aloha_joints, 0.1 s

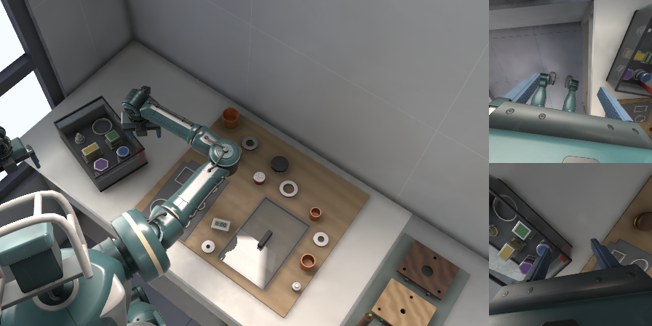R joints 85 76 -80 102 84 -91 55, 445 -428 921, 12 -6 -99, -50 -87 0, 75. L joints 108 4 -90 74 -73 96 -110, 463 -41 1028, 0 0 -100, 0 -100 0, 110. Torso joints 326. Base. Camera -497 -93 2386, 40 -31 -86, -58 -81 3
[1.890, 0.077, -1.578, 1.290, -1.268, 1.674, -1.913, 1.00, 1.490, 1.332, -1.394, 1.779, 1.464, -1.592, 0.964, 0.68, 0.326, 0.000, 0.000, 0.000]

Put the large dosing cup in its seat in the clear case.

[1.890, 0.076, -1.578, 1.290, -1.269, 1.674, -1.913, 1.00, 1.463, 1.410, -1.380, 1.693, 1.467, -1.564, 0.829, 0.68, 0.326, 0.000, 0.000, 0.000]
